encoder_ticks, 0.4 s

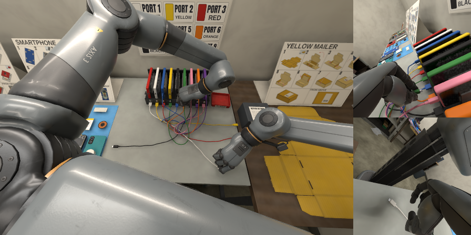R joints 80 75 -110 121 -50 52 48, 299 -99 66, 9 28 -96, -92 39 3, 8, tips 17 30 107, 25 64 110, 6 44 75, -13 40 66. L joints 99 32 -110 78 -82 98 -4, 507 108 92, 13 11 -99, 40 -91 -5, 0, tips 15 -38 124, 24 -54 126, 6 -51 123, -14 -43 56. Torso joints 637. Base. Head 18 58. Camera 116 22 578, 51 17 -84, 31 -95 0
2953,2905,797,3430,1480,2640,2597,8,17,30,107,25,64,110,6,44,75,-13,40,66,3173,2409,797,2941,1121,3166,2007,0,15,-38,124,24,-54,126,6,-51,123,-14,-43,56,637,0,0,2048,2255,2703

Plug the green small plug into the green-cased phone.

2913,2895,771,3422,1458,2578,2645,8,17,30,107,26,64,110,6,44,76,-13,40,66,3174,2410,797,2942,1121,3167,2007,0,20,-62,114,23,-38,120,6,-43,119,-14,-43,56,637,0,0,2048,2256,2703
